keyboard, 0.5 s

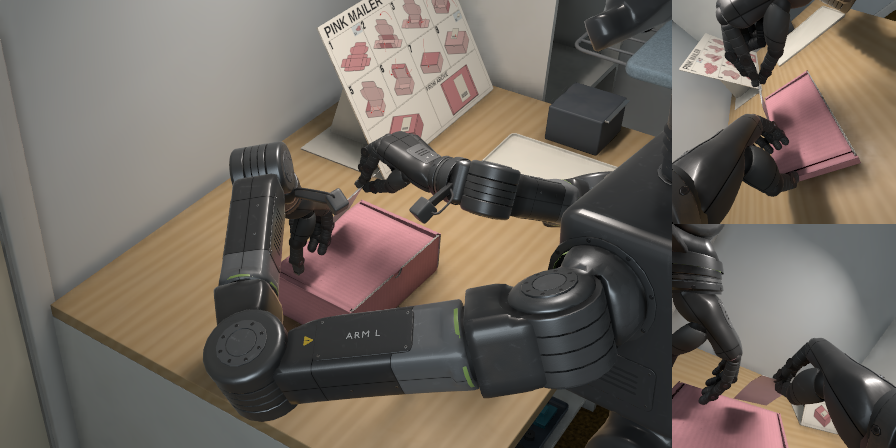R 48 848 1261, -51 75 43, -49 -66 57, 0, tips 14 41 124, 23 49 125, 6 53 124, -10 43 56, -22 41 51. L -36 927 1182, -2 100 -4, -46 -5 -89, 43, tips 15 -18 124, 21 -76 126, 4 -76 126, -12 -76 121, -27 -78 109. Base. Camera 1044, 0 59 81, 100 0 0

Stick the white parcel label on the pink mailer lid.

R> a12 f3 w10 k2 e5 j1 index 1 1 1 L> a1 x1
